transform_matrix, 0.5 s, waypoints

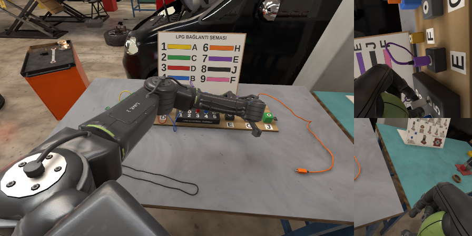R 493 -396 1037, 3 17 -98, 98 -17 0, 12, tips 15 28 124, 15 66 125, 6 44 74, -10 40 66, -21 39 60. L 611 249 895, -9 77 -63, -100 -8 4, 2, tips 17 -35 124, 16 -58 126, 7 -45 62, -10 -43 56, -22 -42 51. Base. Head 39 45. Camera 86 49 1376, 55 44 -71, 63 -78 0
right matrix: 0.171 0.985 0.035 0.493 0.970 -0.175 0.171 -0.396 0.174 0.004 -0.985 1.037; gripper: 0.012; thumb: 0.015 0.028 0.124; index: 0.015 0.066 0.125; middle: 0.006 0.044 0.074; ring: -0.010 0.040 0.066; little: -0.021 0.039 0.060
left matrix: 0.014 -0.996 -0.088 0.611 -0.627 -0.077 0.775 0.249 -0.779 0.044 -0.626 0.895; gripper: 0.002; thumb: 0.017 -0.035 0.124; index: 0.016 -0.058 0.126; middle: 0.007 -0.045 0.062; ring: -0.010 -0.043 0.056; little: -0.022 -0.042 0.051
base: 0.000 0.000 0.000
head: 0.680 0.790

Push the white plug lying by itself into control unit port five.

right matrix: 0.171 0.985 0.034 0.494 0.970 -0.175 0.170 -0.395 0.174 0.004 -0.985 1.037; index: 0.014 0.066 0.125; middle: 0.006 0.044 0.075; ring: -0.010 0.041 0.066; little: -0.021 0.039 0.059
left matrix: 0.012 -0.996 -0.089 0.609 -0.628 -0.076 0.774 0.250 -0.778 0.046 -0.627 0.889; gripper: 0.000; thumb: 0.018 -0.065 0.110; index: 0.022 -0.026 0.109; middle: 0.006 -0.045 0.063; ring: -0.010 -0.042 0.056; little: -0.021 -0.041 0.051
